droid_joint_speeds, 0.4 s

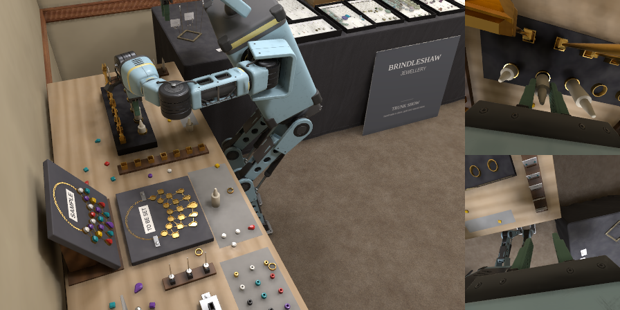R joints 154 70 -94 127 -61 105 -128, 350 -310 279, 1 1 -100, 15 -99 -1, 40. L joints 118 24 -92 93 91 -88 78, 521 87 86, -1 0 -100, 16 -99 0, 27. Torso joints 394. Base. Camera 439 1396 1033, -17 -71 -68, -98 21 2

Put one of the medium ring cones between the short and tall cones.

[0.00, 0.00, 0.00, 0.00, 0.00, 0.00, 0.00, 0.64, -0.06, -0.02, -0.02, -0.05, -0.04, 0.03, -0.03, 1.00, 0.000, 0.000, 0.000, 0.000]
